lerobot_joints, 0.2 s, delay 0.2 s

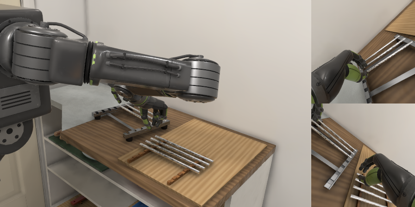R joints 78 41 -106 119 24 -76 99, 478 -133 73, 13 -1 -99, 99 -8 13, 13, tips 15 33 124, 24 61 126, 6 61 125, -10 41 65, -21 39 58. L joints 77 38 -99 101 29 -53 74, 562 108 82, 17 -4 -98, -96 22 -18, 13, tips 15 -33 125, 24 -61 125, 7 -61 125, -10 -40 66, -21 -39 60. Torso joints 459. Base. Camera -238 -731 524, 72 59 -37, 65 -76 4
{"right_j1.pos": 78.5, "right_j2.pos": 40.9, "right_j3.pos": -106.0, "right_j4.pos": 118.6, "right_j5.pos": 24.0, "right_j6.pos": -76.1, "right_j7.pos": 99.1, "right_grip.pos": 14, "right_thumb_x.pos": 14.7, "right_thumb_y.pos": 32.6, "right_thumb_z.pos": 124.3, "right_index_x.pos": 23.8, "right_index_y.pos": 61.0, "right_index_z.pos": 125.6, "right_middle_x.pos": 5.9, "right_middle_y.pos": 60.9, "right_middle_z.pos": 124.9, "right_ring_x.pos": -10.1, "right_ring_y.pos": 40.5, "right_ring_z.pos": 64.5, "right_little_x.pos": -21.4, "right_little_y.pos": 39.3, "right_little_z.pos": 57.9, "left_j1.pos": 76.9, "left_j2.pos": 38.3, "left_j3.pos": -98.9, "left_j4.pos": 101.2, "left_j5.pos": 29.3, "left_j6.pos": -53.2, "left_j7.pos": 74.4, "left_grip.pos": 14, "left_thumb_x.pos": 15.2, "left_thumb_y.pos": -33.0, "left_thumb_z.pos": 124.6, "left_index_x.pos": 23.8, "left_index_y.pos": -61.0, "left_index_z.pos": 125.5, "left_middle_x.pos": 6.8, "left_middle_y.pos": -61.0, "left_middle_z.pos": 125.4, "left_ring_x.pos": -9.9, "left_ring_y.pos": -40.2, "left_ring_z.pos": 66.1, "left_little_x.pos": -21.1, "left_little_y.pos": -38.8, "left_little_z.pos": 59.8, "t1.pos": 458.7, "forward.pos": 0.0, "left.pos": 0.0, "turn_left.pos": 0.0}

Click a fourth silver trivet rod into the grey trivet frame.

{"right_j1.pos": 78.6, "right_j2.pos": 61.8, "right_j3.pos": -111.8, "right_j4.pos": 130.5, "right_j5.pos": 14.1, "right_j6.pos": -66.8, "right_j7.pos": 95.4, "right_grip.pos": 14, "right_thumb_x.pos": 13.9, "right_thumb_y.pos": 32.8, "right_thumb_z.pos": 124.4, "right_index_x.pos": 23.8, "right_index_y.pos": 60.9, "right_index_z.pos": 125.6, "right_middle_x.pos": 6.2, "right_middle_y.pos": 60.8, "right_middle_z.pos": 124.9, "right_ring_x.pos": -10.1, "right_ring_y.pos": 40.5, "right_ring_z.pos": 65.9, "right_little_x.pos": -21.7, "right_little_y.pos": 39.4, "right_little_z.pos": 58.8, "left_j1.pos": 73.2, "left_j2.pos": 26.7, "left_j3.pos": -99.1, "left_j4.pos": 97.7, "left_j5.pos": 21.5, "left_j6.pos": -61.3, "left_j7.pos": 84.0, "left_grip.pos": 14, "left_thumb_x.pos": 15.3, "left_thumb_y.pos": -33.5, "left_thumb_z.pos": 124.8, "left_index_x.pos": 23.9, "left_index_y.pos": -60.1, "left_index_z.pos": 125.5, "left_middle_x.pos": 6.8, "left_middle_y.pos": -60.4, "left_middle_z.pos": 125.4, "left_ring_x.pos": -10.0, "left_ring_y.pos": -40.3, "left_ring_z.pos": 65.8, "left_little_x.pos": -20.8, "left_little_y.pos": -38.7, "left_little_z.pos": 59.9, "t1.pos": 458.8, "forward.pos": 0.0, "left.pos": 0.0, "turn_left.pos": 0.0}
